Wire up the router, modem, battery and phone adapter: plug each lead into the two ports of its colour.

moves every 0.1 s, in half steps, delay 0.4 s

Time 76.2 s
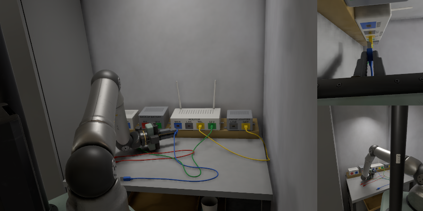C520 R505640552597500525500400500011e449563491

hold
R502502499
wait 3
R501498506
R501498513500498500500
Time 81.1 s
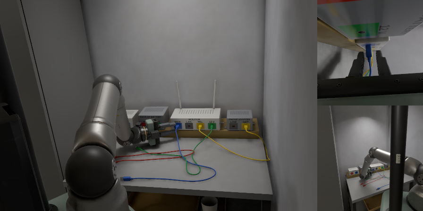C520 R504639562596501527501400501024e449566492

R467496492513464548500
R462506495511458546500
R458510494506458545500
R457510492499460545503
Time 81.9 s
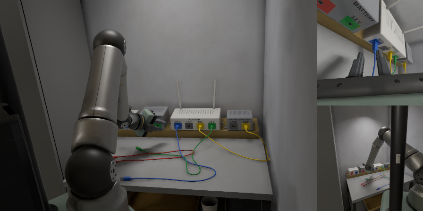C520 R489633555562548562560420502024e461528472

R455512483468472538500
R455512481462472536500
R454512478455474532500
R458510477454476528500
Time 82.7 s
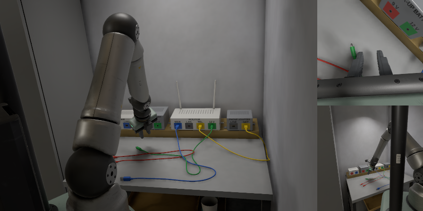C520 R469639547491588547581479555027e469518461

hold
hold
R497518503
R494538507500498500500
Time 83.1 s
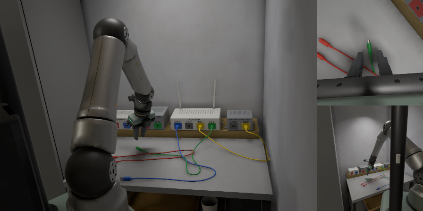C520 R464639544478594526576500565027e463521465

R492554508
R490558508501498502500
R494546507
R499530504
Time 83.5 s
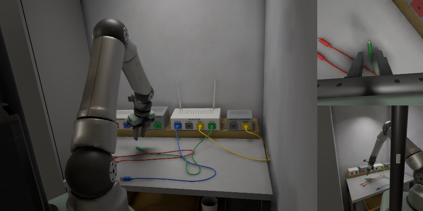C520 R464641544479594526576500565027e464522466

hold
R498504500
hold
R500500500500500500473
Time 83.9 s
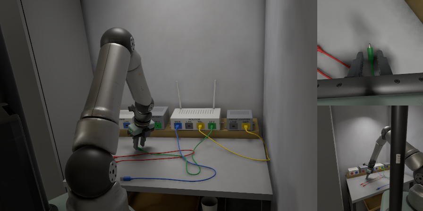C520 R462652545477594526575500566027e467529472

hold
hold
hold
hold
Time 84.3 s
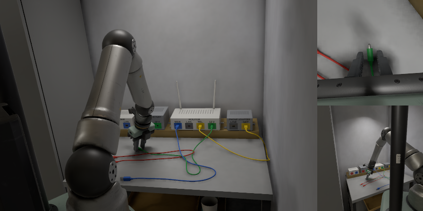C520 R462654546477594526575500566027e467530473

hold
R502488500
R503472503500506500500e482484489
R512458509500520500500
R524450518500536500500
R539454526500556500500
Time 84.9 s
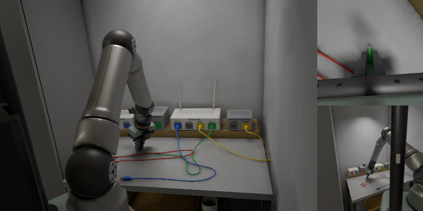C520 R462654546477594526575500566011e467530473

R548464532498570500500
R552472533498574500500
R552476533500574498500
R543488533500564498500
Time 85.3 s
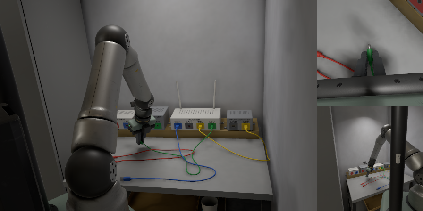C520 R465646548481594529584500554011e462525469

R535500535500548498500
R523508530500528500500e473532524
R512510519502510500500e489522518
R504508509e498510508
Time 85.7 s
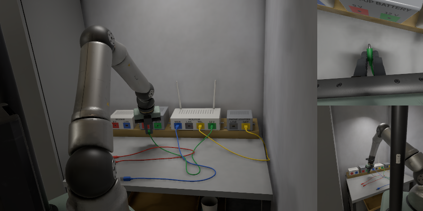C520 R476639555499594534600500502011e450526470

Re500504502
R500500500500500500500
hold
hold
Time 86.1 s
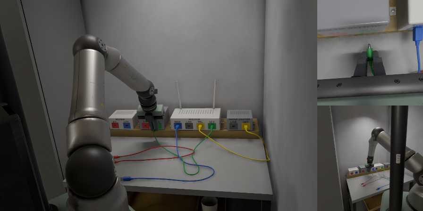C520 R481639561508594533598500478011e444532475

R501500504
R502498509
R503498511
R503500511
R503502511
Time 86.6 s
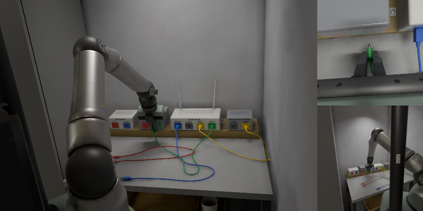C520 R481640562508594534598500478011e444533476

R502500511
R502500511
R503500511
R503500511
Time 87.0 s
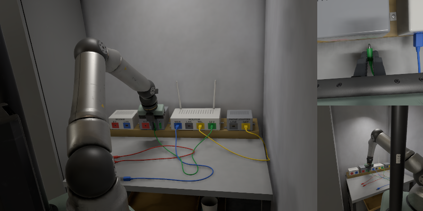C520 R482640564508594534598500478011e444534477

R502500511
R502500511
R503500513502502500500
R504500515
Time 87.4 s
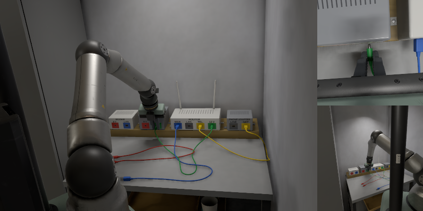C520 R483640566508594534598500478011e445536478

R504500517504500499500
R505500522
R505500524
R505500522
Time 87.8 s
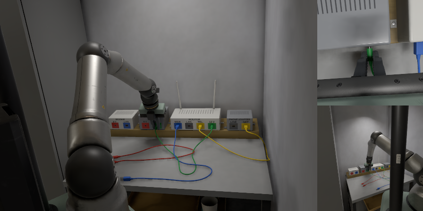C520 R483640568507594533597500477011e445537479

hold
hold
R502498509502500499500
R500498502502500499514
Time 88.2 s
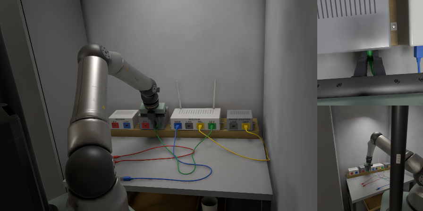C520 R483640569507594533597500477011e445539480

hold
hold
R498502500500500500500
hold
hold
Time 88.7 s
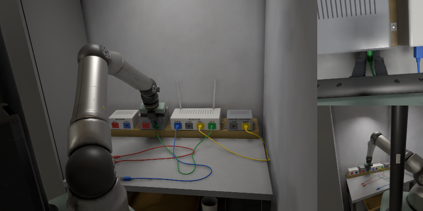C520 R483640569508594533597500478025e445538480

hold
R499488496
R497478489500496500500
R487470478500486500500
R476468472500474500500
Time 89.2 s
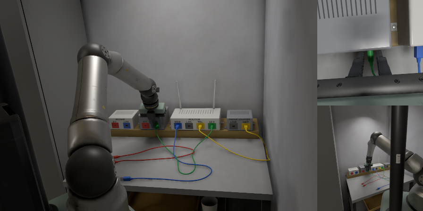C520 R483640569508594533597500478025e445538480

R465476467500460500500
R454490462500446500500
R448502459500434500500
R443508455500426500500
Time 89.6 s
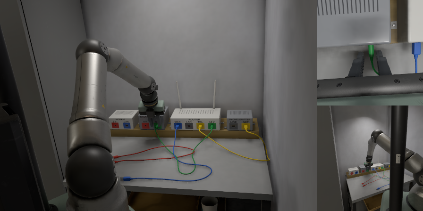C520 R482636567506594534598500482025e445534477

R439512454498424500500e535484484
R440512452498424500500e528490488
R440512452500424500500e527494492
R444510451500424502503e522496495
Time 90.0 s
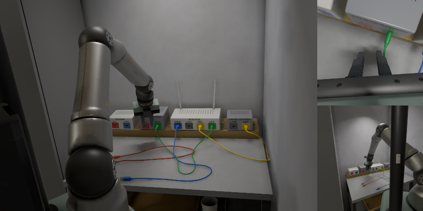C520 R472633558493594534598500522025e452525470

R442510451500424502500
R442512451500424500500
R446512452500426500500
R448510452500430500500
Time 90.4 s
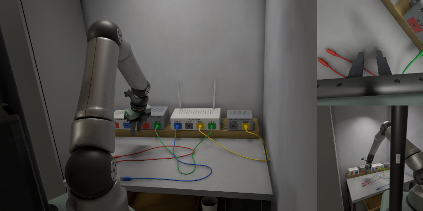C520 R459636548476594524569499572025e459522466

R461508464500446500500
R475506477500464500500
R488504489498482500500
hold
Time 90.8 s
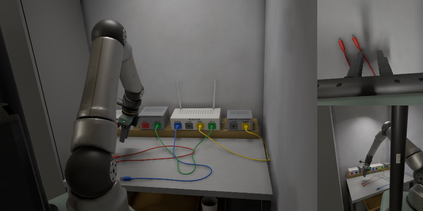C520 R446638537466594506518500598028e462522466

hold
hold
R496518499
R492538498e496518517
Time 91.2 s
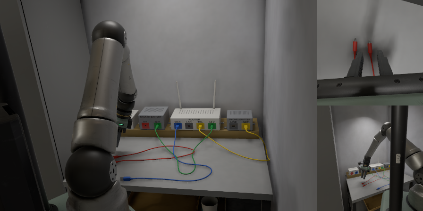C520 R440639531466594496487500599028e462523467

R490552498e496526524
R490556498e500530525
R492546498e503526521
R496530499e503516513
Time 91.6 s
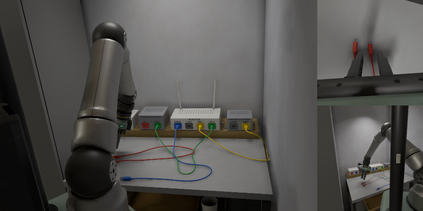C520 R439642531466594495487500599028e462524468

R500512500e501508506
Re500502502
R500500500
R500500500501500502472
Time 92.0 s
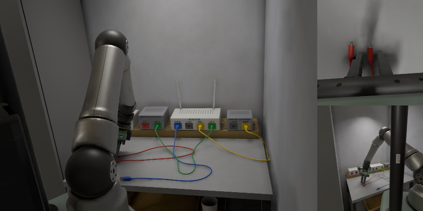C520 R437653530466594495487500599028e462529473

hold
hold
hold
hold
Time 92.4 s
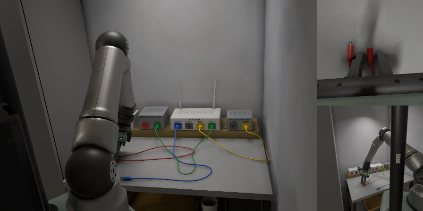C520 R437654530466594496487500599027e462530474

hold
R500490500500502500500
R500476502500504500500
R497466512500516500500
R492462523498530500500
R489466536498548500500
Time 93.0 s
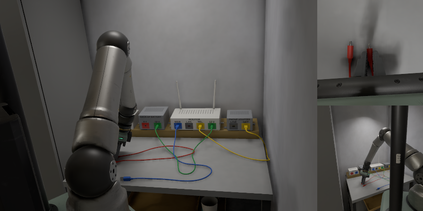C520 R437654531465594496488500599010e463530474

R486476548500562500500e463486491
R487482552502568500500
R485484552500570500500
R487484552500572500500
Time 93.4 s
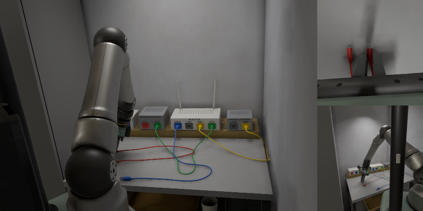C520 R437647533465594500500500600010e461527471

R487486552500572498500
R488486551500570498500
R488488551500570500500
R490490549500572500500e412522499
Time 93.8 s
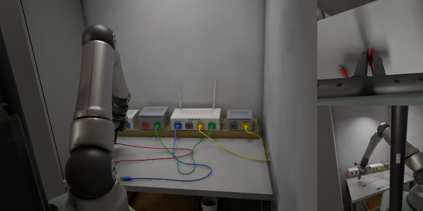C520 R434642544470594517549500587010e452524470

R490490549500572500500e403532499
R490490549502570500500e405544502
R493494548502568500500e415554504
R495502544500556500500e438558512
